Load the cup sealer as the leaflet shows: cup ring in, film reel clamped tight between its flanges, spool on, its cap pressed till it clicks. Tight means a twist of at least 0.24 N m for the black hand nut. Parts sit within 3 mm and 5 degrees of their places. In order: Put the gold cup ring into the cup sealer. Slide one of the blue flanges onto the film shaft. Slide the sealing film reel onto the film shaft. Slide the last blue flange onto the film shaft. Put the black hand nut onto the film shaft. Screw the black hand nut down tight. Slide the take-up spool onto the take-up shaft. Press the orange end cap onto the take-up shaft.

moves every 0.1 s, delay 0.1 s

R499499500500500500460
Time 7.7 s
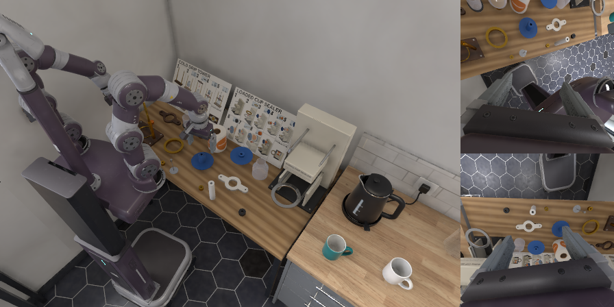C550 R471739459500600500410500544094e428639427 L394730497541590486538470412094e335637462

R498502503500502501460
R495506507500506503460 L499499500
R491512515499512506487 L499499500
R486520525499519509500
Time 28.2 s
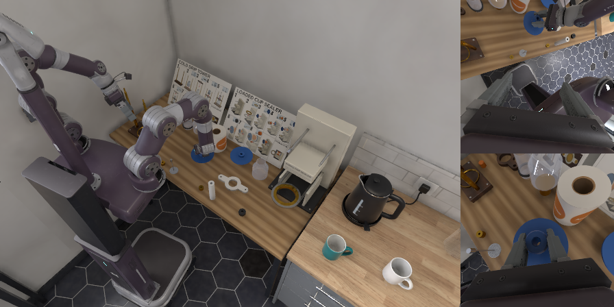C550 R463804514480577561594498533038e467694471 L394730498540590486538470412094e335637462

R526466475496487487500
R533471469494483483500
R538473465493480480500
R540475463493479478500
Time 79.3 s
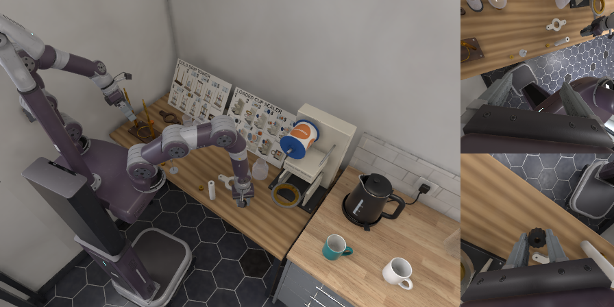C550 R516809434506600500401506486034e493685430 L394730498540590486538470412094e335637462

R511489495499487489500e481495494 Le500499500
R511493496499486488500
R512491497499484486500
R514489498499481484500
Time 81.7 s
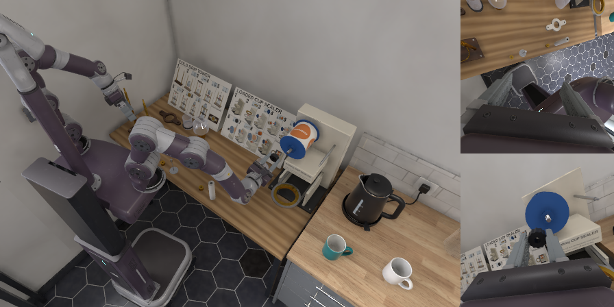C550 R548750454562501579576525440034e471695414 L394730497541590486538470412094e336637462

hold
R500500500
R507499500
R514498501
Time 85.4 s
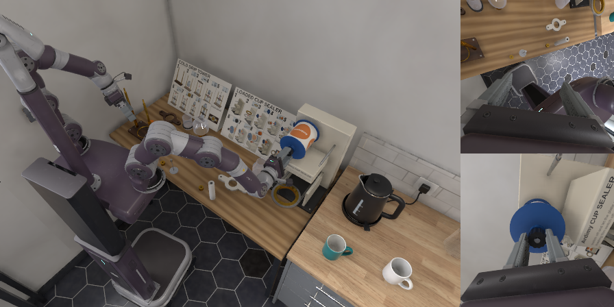C550 R564750461562500578518597485034e482698417 L394730497541590486538470412094e336637462

R500499502534500543500
R500498502533500542500
R500498502534500543500
R500497502534500543500
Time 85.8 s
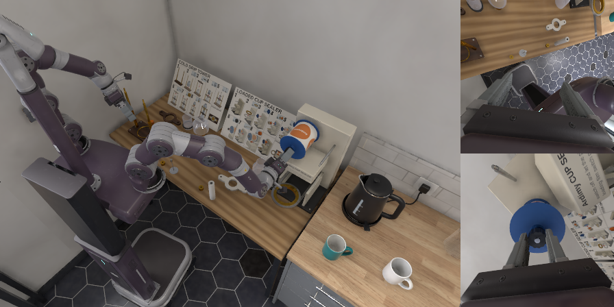C550 R564750461562500578458584533034e485696417 L394730497541590486538470412094e335637462

R501497501533500542500
R501497501534500542500
R501497501534500543500
R502496501534500543500
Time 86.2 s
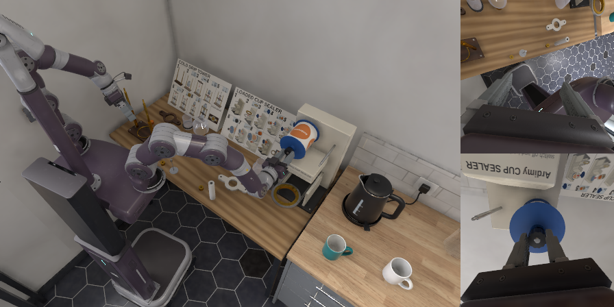C550 R564750461562500578423520561034e487695417 L394730497541590486538470412094e335637462

R502497501534501542500
R502497500534501542500
R502497500534501542500
R503497500534501543500
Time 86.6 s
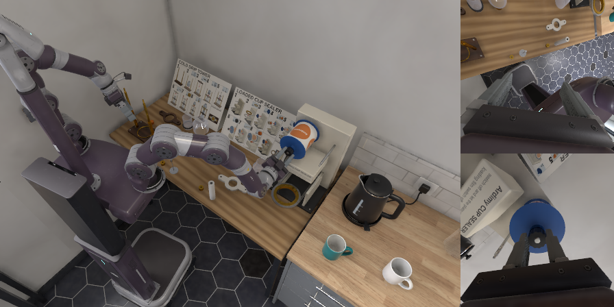C550 R563750461562500579436443551034e489694417 L394730497541590486538470412094e335637462

R503497500534501543500
R503497499534501543500
R503498499534501543500
R503498499533501542500
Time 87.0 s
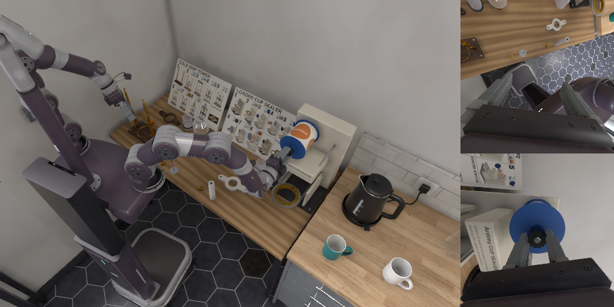C550 R563750461561500579488401510034e490692417 L394730497541590486538470412094e335637462

R504499499534501543500
R503499499534501543500
R503499500528502536500
R503500500515501520500
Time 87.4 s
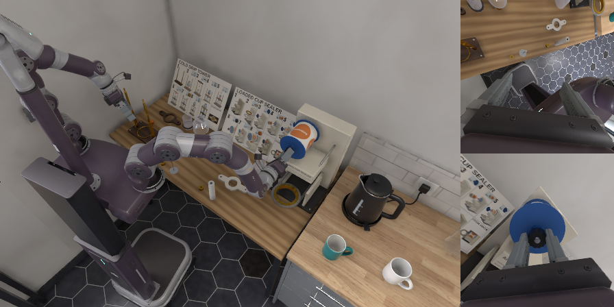C550 R563750462562500579546419464034e492692417 L393730497541590486538470412094e335637462

R503500500505501507500
hold
hold
R501500500500500500500
hold
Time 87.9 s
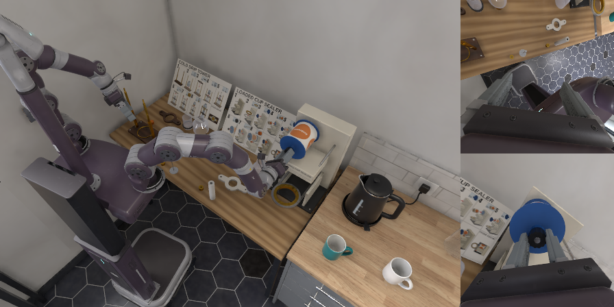C550 R563750461562500579554428457034e492692417 L393730497541590486538470412094e336637462

hold
hold
R501500500500500500514
hold
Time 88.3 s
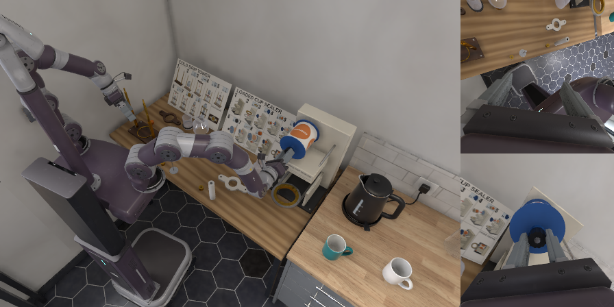C550 R563750461562500579555428457034e492692417 L394730497541590486538470412094e336637462

hold
hold
R498498501
R500498503500501500500
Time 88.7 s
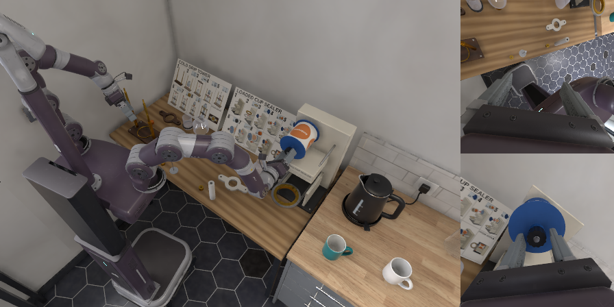C550 R564750461562500579555428457048e492692417 L394730497540590486538470412094e336637462

R503498504497501496500
R503499502485501481500
R501499501473500466500
R499498500467500459500
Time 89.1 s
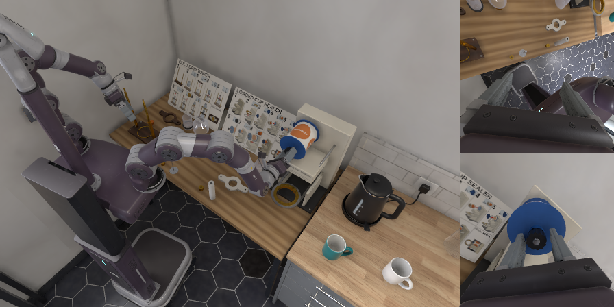C550 R565750463562500578545419464048e492692418 L394730497541590486538470412094e335637462

R498498500466500457500
R498498500466500457500
R498499500466500457500
R499499500466500457500
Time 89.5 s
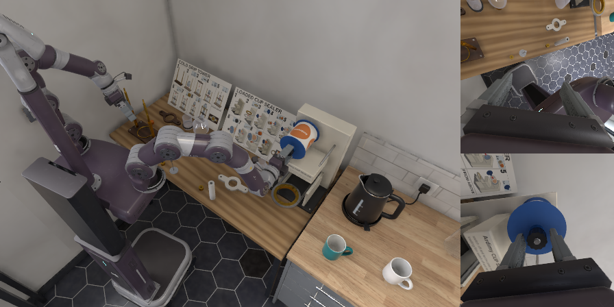C550 R565750463562500578487401511048e491693418 L394730497540590486538470412094e335637462

R499499500467500458500
R498499500467500458500
R498499500466500457500
R499498500466500457500
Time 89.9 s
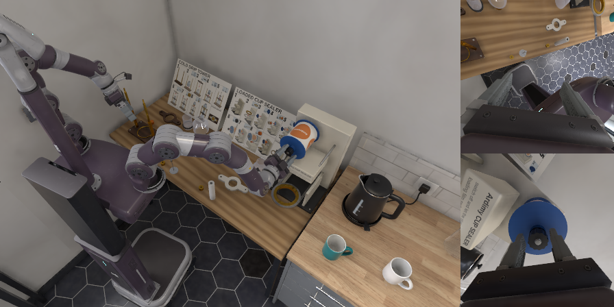C550 R565750463562500578435444552048e490694418 L394730497540590486538470412094e335637462

R499498500466500457500
R498499500466500458500
R498499500466500458500
R499499500467500458500
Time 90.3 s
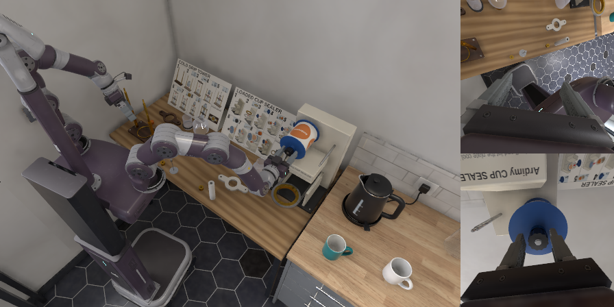C550 R565750463562500578424522561048e488694418 L394730497540590486538470412094e335637462

R499499500467500457500
R499499500466500457500
R498499500466500457500
R498499500467500458500
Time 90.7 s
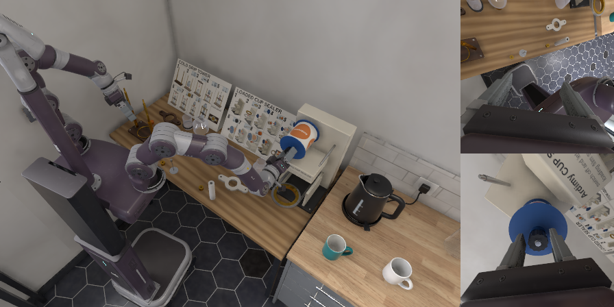C550 R566750463562500578459585532048e487696418 L394730497540590486538470412094e335637462

R499499500467500458500
R499499500466500457500
R499498500466500457500
R498498500467500457500
